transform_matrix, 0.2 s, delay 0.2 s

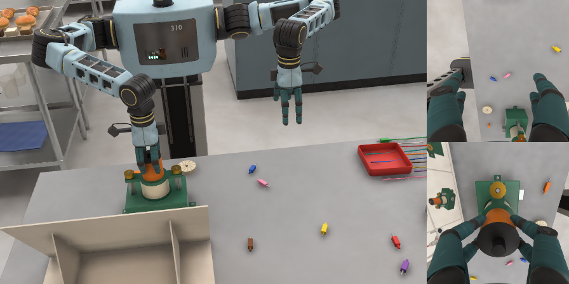R 520 -61 170, 0 0 -100, -100 -1 0, 36, tips 19 -25 130, 19 27 131, -19 29 131, -19 -28 131. L 409 331 236, 0 0 -100, 100 0 0, 112, tips 19 66 131, 19 -66 131, -19 -66 131, -19 66 131. Base. Camera 1477 75 885, -82 3 -57, 8 99 -6
right matrix: 0.007 -1.000 -0.005 0.520 -1.000 -0.007 0.002 -0.061 -0.002 0.005 -1.000 0.170; gripper: 0.036; thumb: 0.019 -0.025 0.130; index: 0.019 0.027 0.131; middle: -0.019 0.029 0.131; ring: -0.019 -0.028 0.131
left matrix: 0.001 1.000 -0.001 0.409 1.000 -0.001 -0.003 0.331 -0.003 -0.001 -1.000 0.236; gripper: 0.112; thumb: 0.019 0.066 0.131; index: 0.019 -0.066 0.131; middle: -0.019 -0.066 0.131; ring: -0.019 0.066 0.131
base: 0.000 0.000 0.000

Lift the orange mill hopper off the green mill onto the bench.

right matrix: 0.006 -1.000 -0.004 0.520 -1.000 -0.006 0.001 -0.061 -0.001 0.004 -1.000 0.198; gripper: 0.021; thumb: 0.019 -0.004 0.121; index: 0.019 -0.010 0.113; middle: -0.019 -0.011 0.112; ring: -0.019 0.010 0.112
left matrix: 0.001 1.000 0.000 0.409 1.000 -0.001 -0.004 0.331 -0.004 0.000 -1.000 0.236
